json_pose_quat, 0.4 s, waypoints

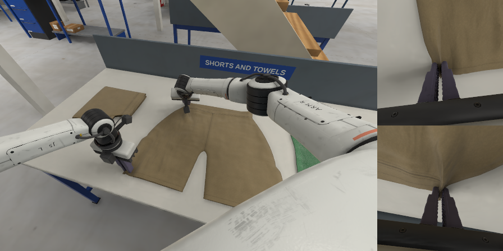R 725 -308 820, 50 -28 -82, 50 87 1, 8. L 479 61 815, 0 0 -100, -67 -74 0, 7. Base. Head -26 49. Camera 139 -34 1364, 59 -29 -75, -44 -90 0
{"right": {"position": [0.725, -0.308, 0.820], "rotation": [0.294, 0.247, 0.920, -0.076], "gripper": 0.008}, "left": {"position": [0.479, 0.061, 0.815], "rotation": [0.000, -0.934, 0.358, -0.001], "gripper": 0.007}, "base": [0.000, 0.000, 0.000], "head": [-0.451, 0.851]}

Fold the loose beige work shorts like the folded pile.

{"right": {"position": [0.721, -0.314, 0.816], "rotation": [0.292, 0.245, 0.921, -0.077], "gripper": 0.007}, "left": {"position": [0.478, 0.061, 0.812], "rotation": [-0.001, -0.934, 0.358, 0.003]}, "head": [-0.449, 0.852]}
